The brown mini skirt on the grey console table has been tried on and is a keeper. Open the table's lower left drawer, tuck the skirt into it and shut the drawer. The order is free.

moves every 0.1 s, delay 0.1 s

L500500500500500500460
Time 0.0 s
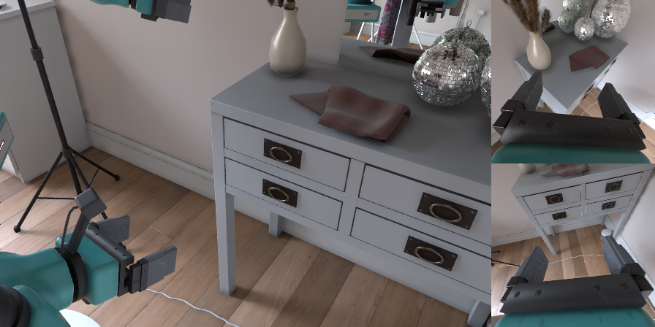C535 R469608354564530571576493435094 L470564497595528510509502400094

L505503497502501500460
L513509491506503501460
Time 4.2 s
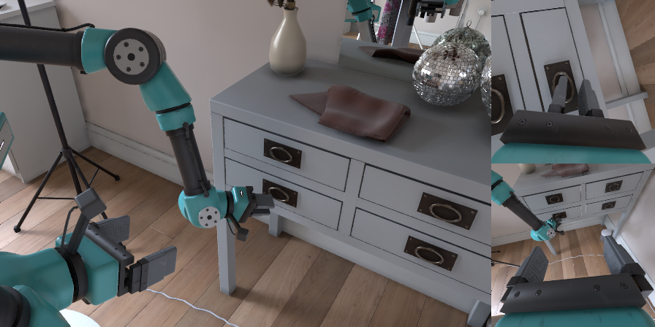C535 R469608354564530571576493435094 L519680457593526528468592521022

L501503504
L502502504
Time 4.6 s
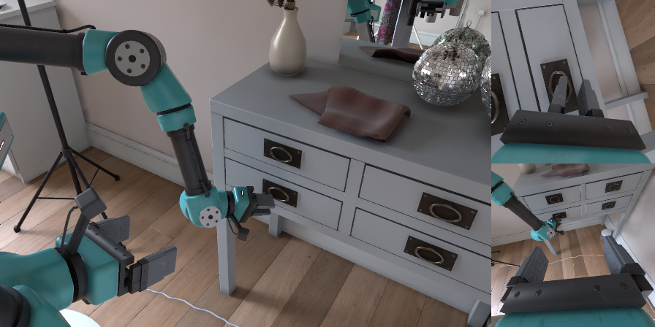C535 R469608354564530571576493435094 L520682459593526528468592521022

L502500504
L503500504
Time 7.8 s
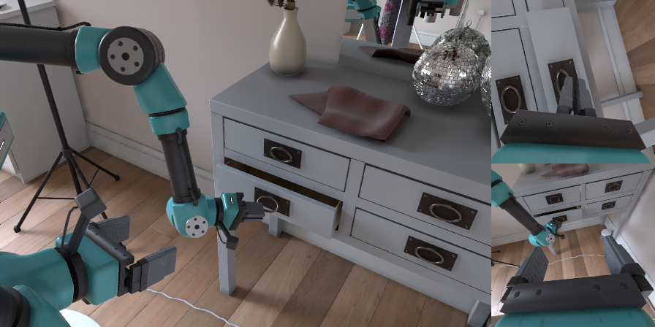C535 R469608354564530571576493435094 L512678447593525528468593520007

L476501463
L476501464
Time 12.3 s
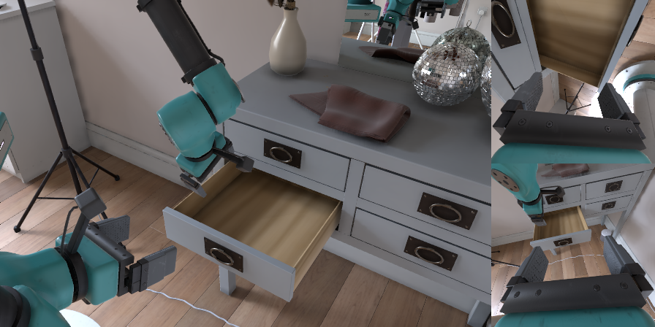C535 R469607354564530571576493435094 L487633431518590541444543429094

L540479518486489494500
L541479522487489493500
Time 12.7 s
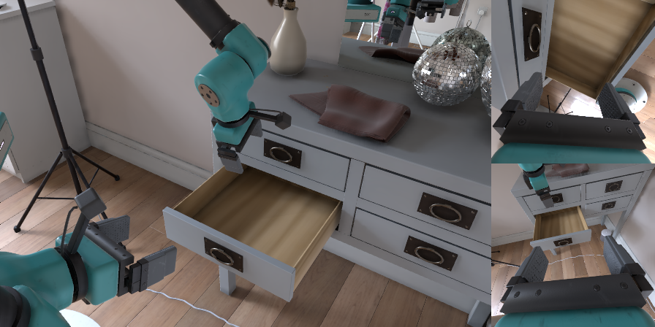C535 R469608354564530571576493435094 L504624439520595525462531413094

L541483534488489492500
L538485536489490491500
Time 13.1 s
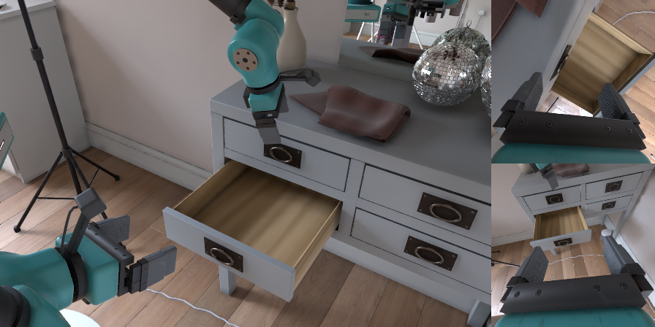C535 R469607354564530571576493435094 L522616454529595512480519404094

L532492545492489491500
L529495546492490492500
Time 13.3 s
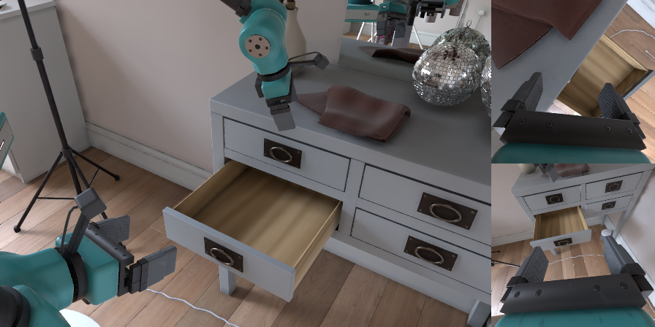C535 R469607354564530571576493435094 L529614463534594509489513401094

L525497548493491492500
L522498547494491492500
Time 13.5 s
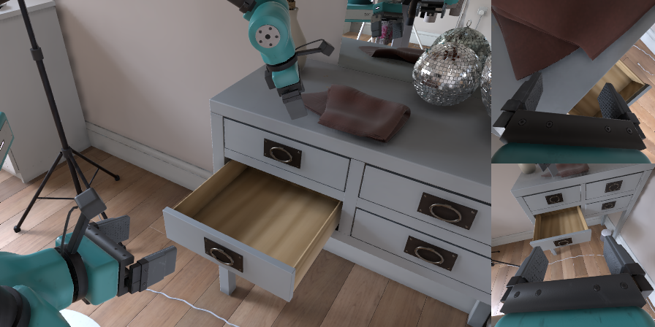C535 R469607354564530571576493435094 L535613473539592506497508400094

L518499541495492493500
L512499532496494495500
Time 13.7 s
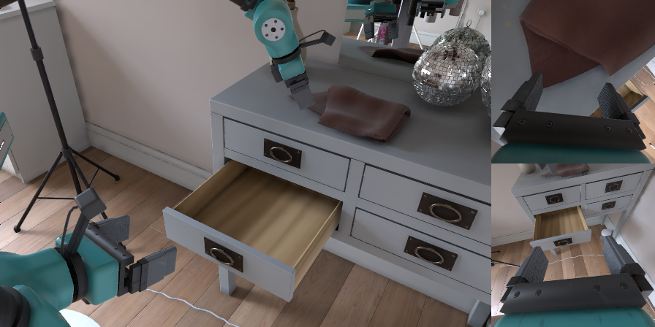C535 R469607354564530571576493435094 L539612481543590505503504400094

L507502521498496496500
L504506513
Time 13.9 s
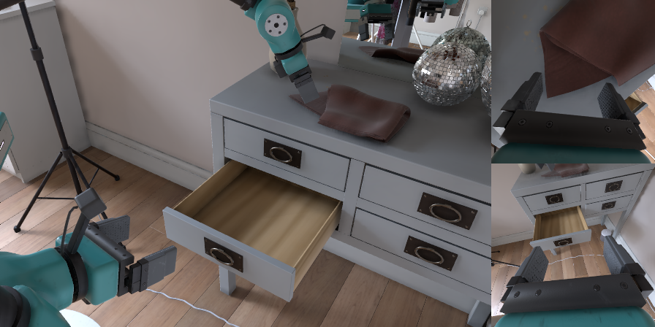C535 R469607354564530571576493435094 L542612490546588504508500400094

L502510506500499499500
L501511502
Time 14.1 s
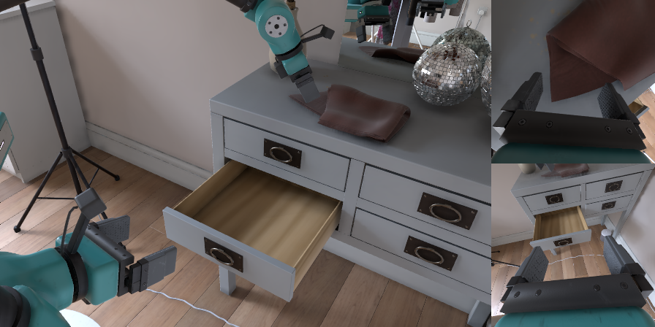C535 R469608354564530571576493435094 L543614492548588505509500400094

L500508500
hold
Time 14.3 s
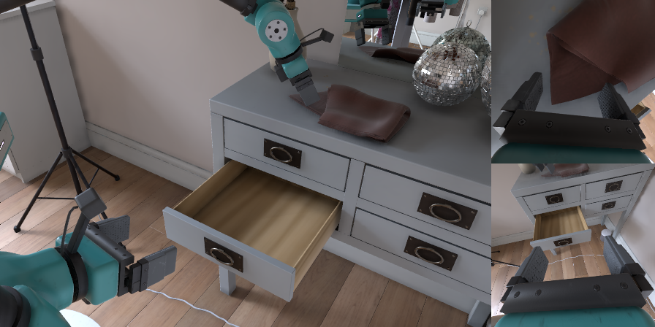C535 R469608354564530571576493435094 L543616492548588505510500400094

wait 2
L500501500
L499502500
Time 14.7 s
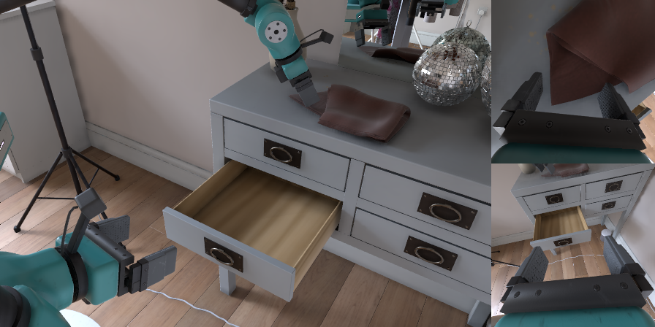C535 R469608354564530571576493435094 L543616492548588505510500400094

L498503501
L498504501
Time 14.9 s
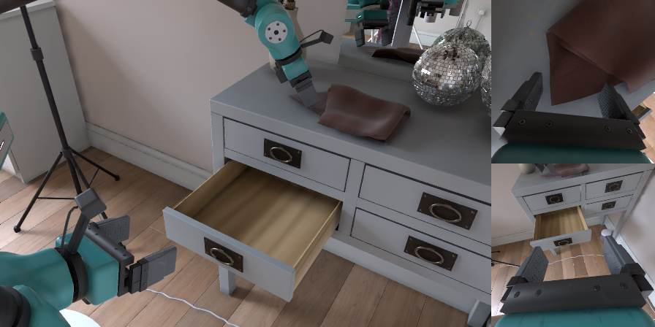C535 R469608354564530571576493435094 L543617492548588505510500400094

L498504501
L499505500
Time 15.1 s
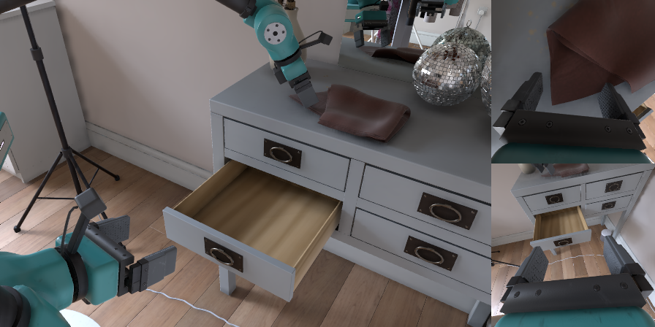C535 R469608354564530571576493435094 L542617492548588505510500400094

L500504500
L500505500
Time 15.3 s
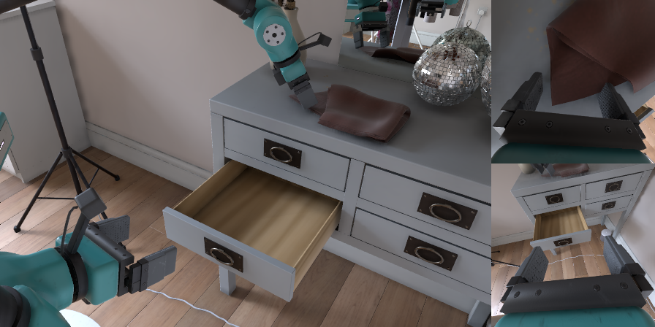C535 R469607354564530571576493435094 L542618492548588505510500400094

L500505501
L500500500
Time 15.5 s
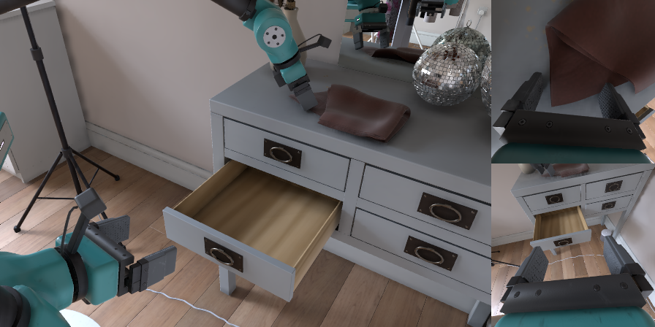C535 R469608354564530571576493435094 L542619492548588505510500400094

hold
hold
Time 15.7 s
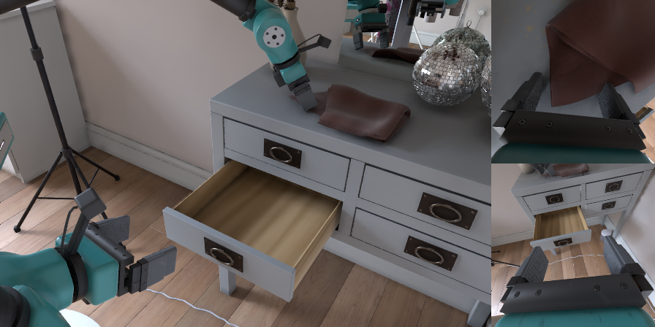C535 R469608354564530571576493435094 L542619492548588504510500400094

hold
hold
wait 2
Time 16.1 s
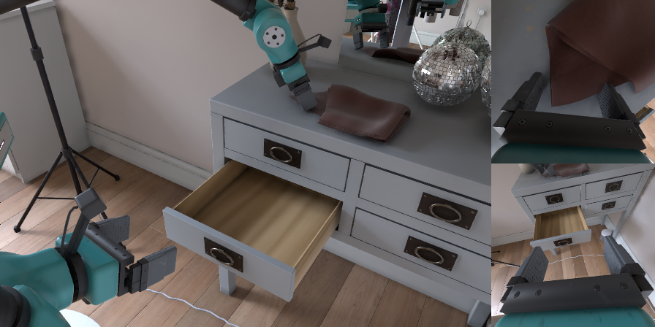C535 R469608354564530571576493435094 L542619492548588505510500400094

L500501500500500500460
L500501500500500500460
L500501501500500500460
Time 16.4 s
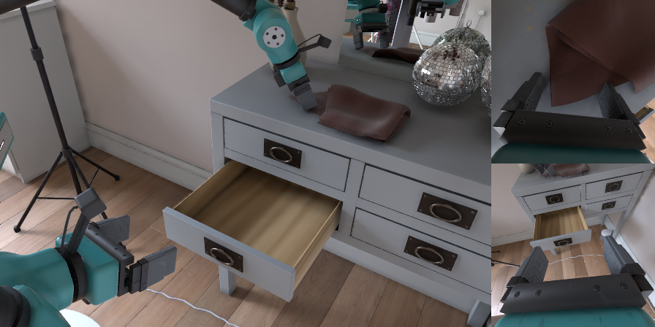C535 R469608354564530571576493435094 L542619492548588505510500400094

L500501502500499500460
L500501501500499500490
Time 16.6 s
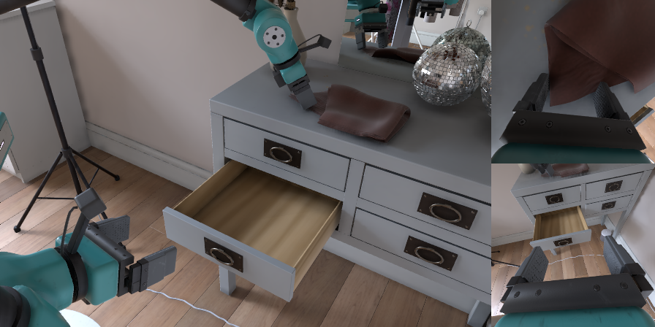C535 R469608354564530571576493435094 L542619492548588504510500400072

L501501500501500500490
L501501500501501500490
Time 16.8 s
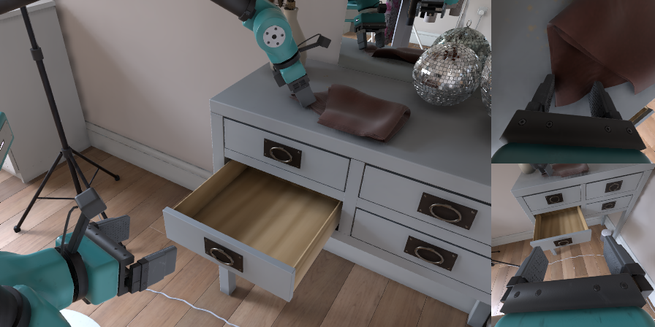C535 R469607354564530571576493435094 L542619493548588504510499401062

L500501500500500500490
L500501501500499500490
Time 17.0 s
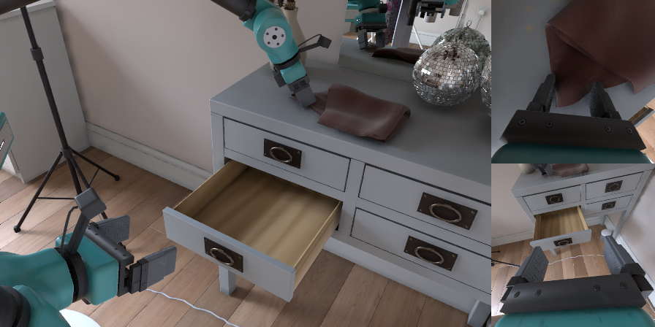C535 R469608354564530571576493435094 L542619492548588504510500400053

L500501501500500500490
L500501501500500500490
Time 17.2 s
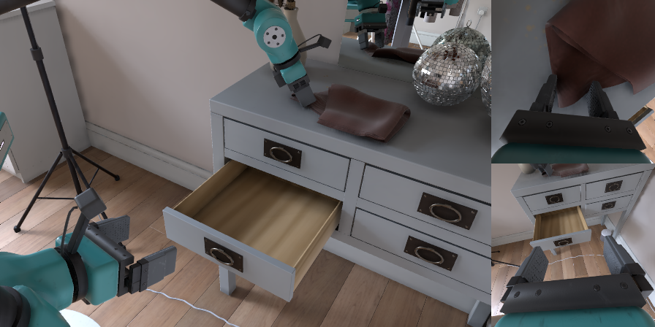C535 R469608354564530571576493435094 L542619492548588504510499401052

L500501500501500500490
L500501499501500500490
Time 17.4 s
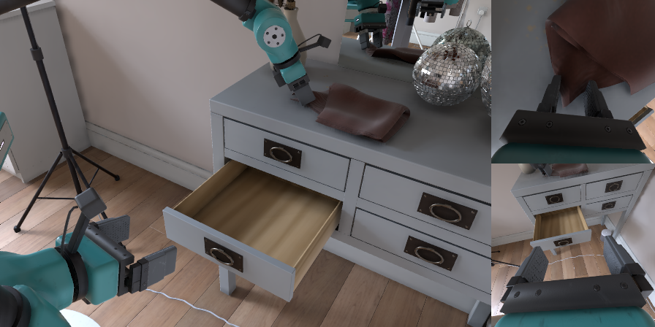C535 R469607354564530571576493435094 L542619493548588504510499401041

L500501500500500500490
L500501501500500500490
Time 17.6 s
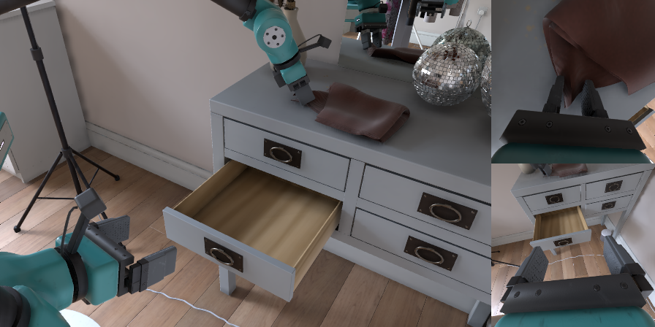C535 R469608354564530571576493435094 L542619492548588505510500401031

L500501501500500500490
L501501501500500500490
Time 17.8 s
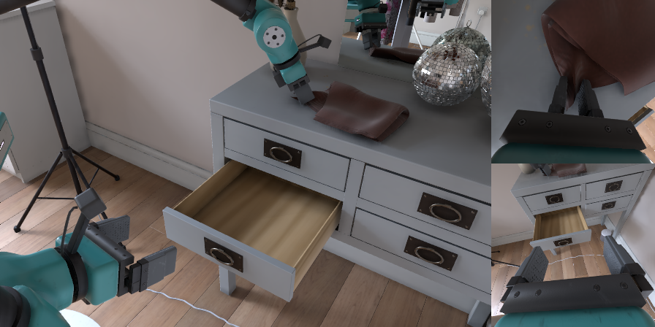C535 R469608354564530571576493435094 L542619492548588505510500401021

L501501501500500500493
L500501500501500500494
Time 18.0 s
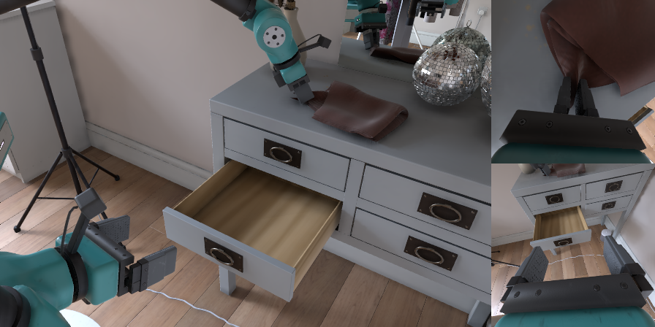C535 R469608354564530571576493435094 L542619492548588504510499401012

hold
L500501500500500500500
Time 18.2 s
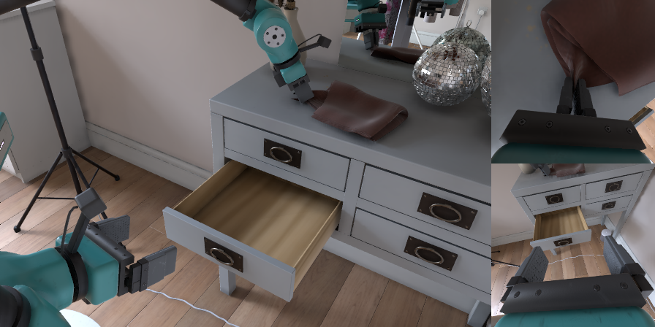C535 R469608354564530571576493435094 L542619493548588505510500401007

hold
hold
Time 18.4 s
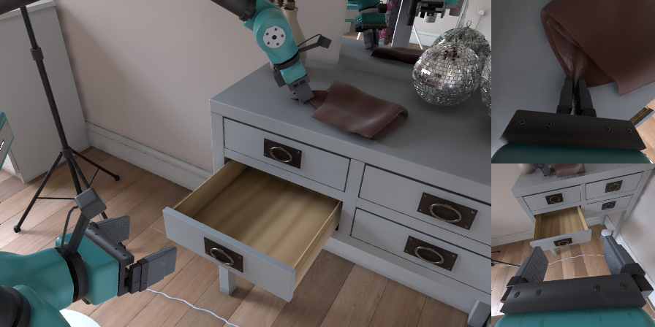C535 R469608354564530571576493435094 L542619492548588505510500401007

L497492491500498501500
L494482482500497503500
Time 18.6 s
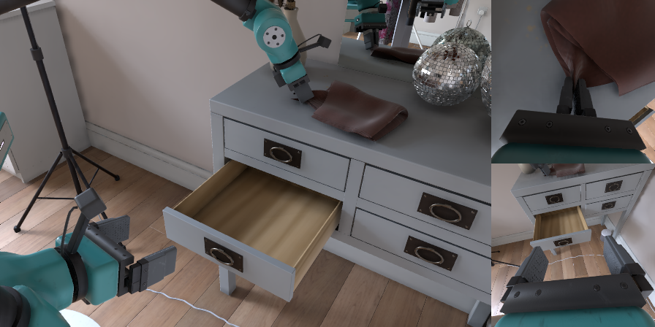C535 R469608354564530571576493435094 L542619492548588505510500401007

L491472475499496504500
L488468473499495505500
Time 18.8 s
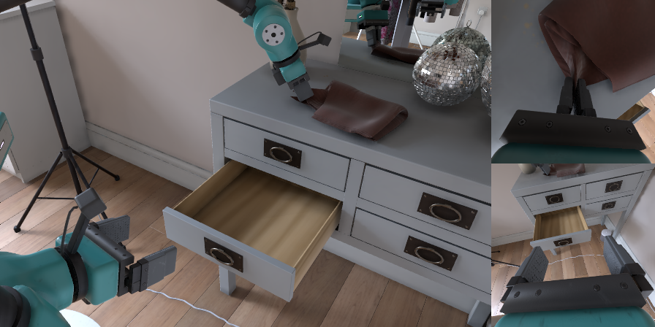C535 R469608354564530571576493435094 L541616489546589506512500401007

L486466471499496504500
L486467471500497504500
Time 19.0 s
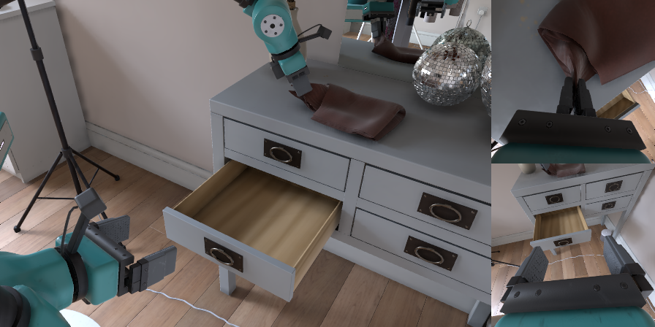C535 R469608354564530571576493435094 L538609483543590507516500401007

L485466472500498503500
L484465471499499503500
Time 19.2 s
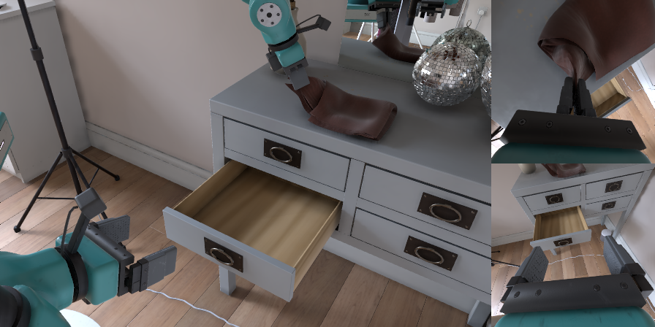C535 R469608354564530571576493435094 L535602477540591507518500402007

L481462471
L480461469500502502500
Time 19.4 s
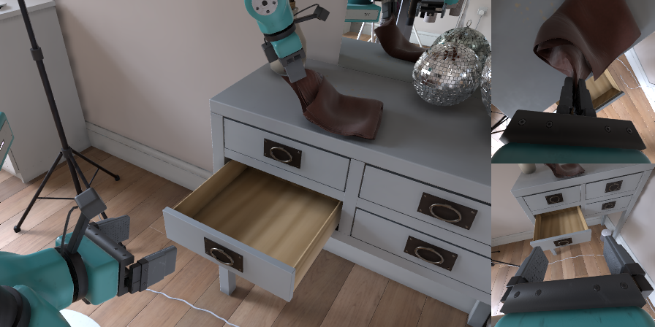C535 R469608354564530571576493435094 L531594471538592507519500402007

L479460470500504501500
L478460469500504500500
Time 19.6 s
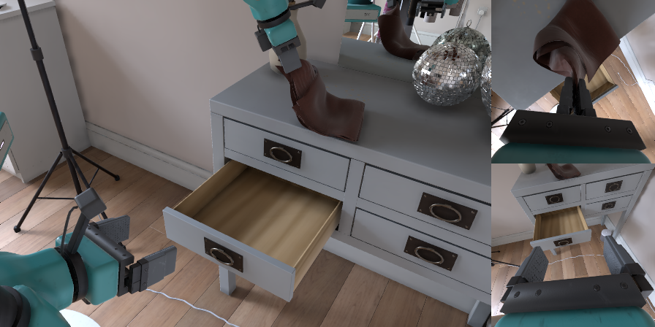C535 R469608354564530571576493435094 L527586464537593507518500402007

L479461471500504500500
L481464472500504501500
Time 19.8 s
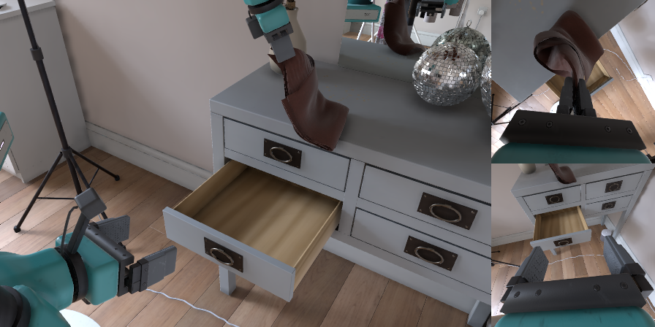C535 R469608354564530571576493435094 L522577457538592506515500401007

L482465473500504501500
L483466473500504500500
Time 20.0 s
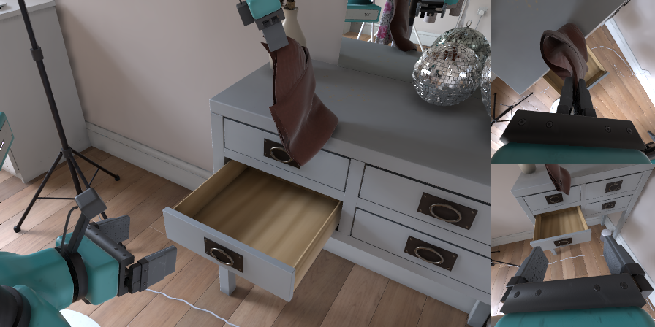C535 R469608354564530571576493435094 L518569451538593505512500401007

L484467473500505500500
L485469474500505500500
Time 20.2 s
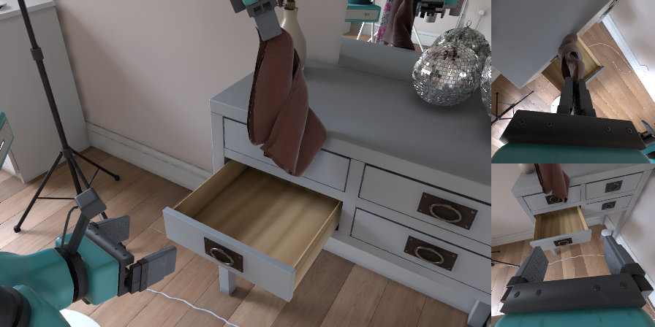C535 R469608354564530571576493435094 L515564447537593504510500400007

L489474479
L492482485499502500500
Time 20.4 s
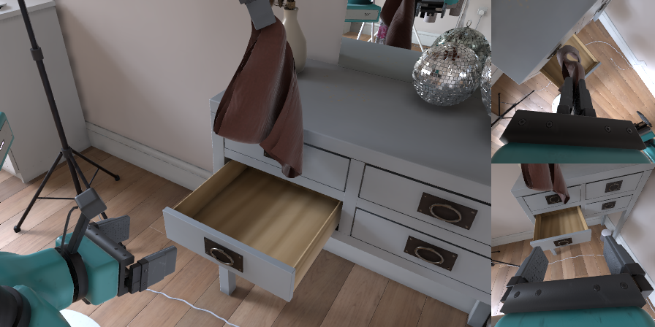C535 R469608354564530571576493435094 L511555439538593502505500400007

L496490492
hold
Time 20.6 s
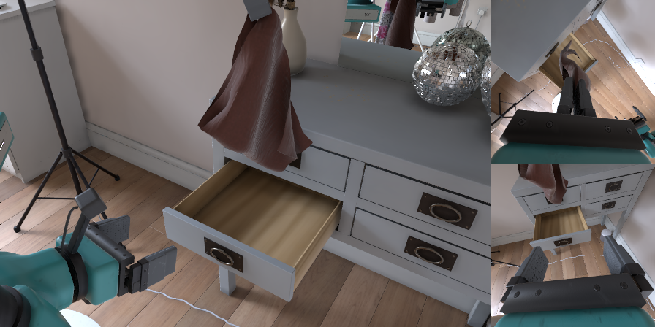C535 R469608354564530571576493435094 L509551436538593502504500400007

hold
hold
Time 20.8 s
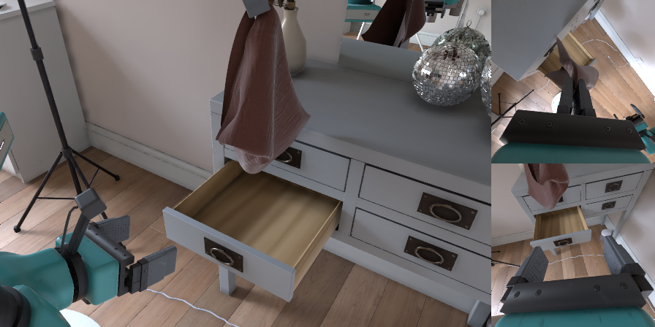C535 R469608354564530571576493435094 L509550435538593501503500400007

hold
hold
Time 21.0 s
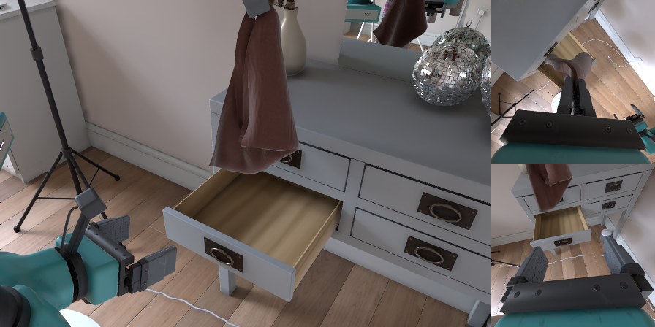C535 R469608354564530571576493435094 L509550435538593501503500400007

hold
hold
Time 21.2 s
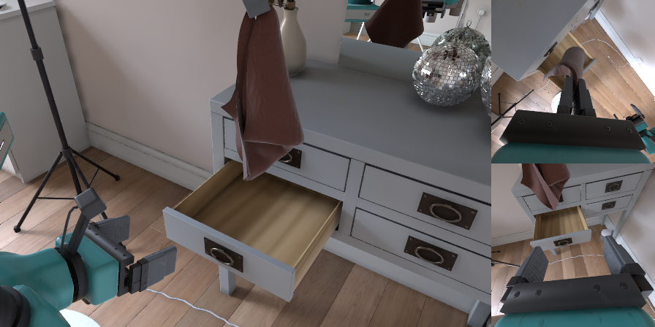C535 R469608354564530571576493435094 L509550435538593501503500400007

hold
hold
